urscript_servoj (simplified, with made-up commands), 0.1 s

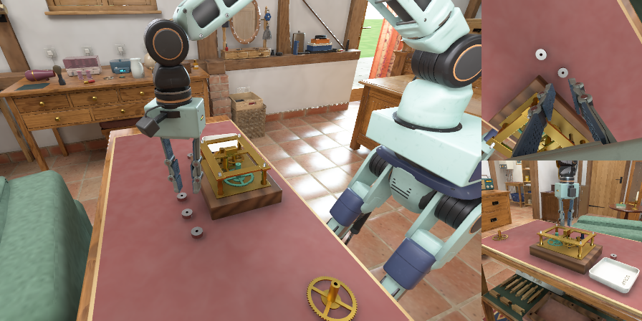R joints 12 49 11 74 -10 58 -64, 632 -63 104, 0 0 -100, 90 -44 0, 30. Torso joints 374. Base. Camera 673 398 428, -29 -81 -52, -94 35 -1
servoj([0.2178, 0.8500, 0.1920, 1.2937, -0.1727, 1.0140, -1.1145])
rq_move(200)
set_torso([0.374])
set_base([0.000, 0.000, 0.0000])

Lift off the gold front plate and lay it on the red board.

servoj([0.2106, 0.7047, 0.0958, 1.4314, -0.0755, 1.0097, -0.7554])
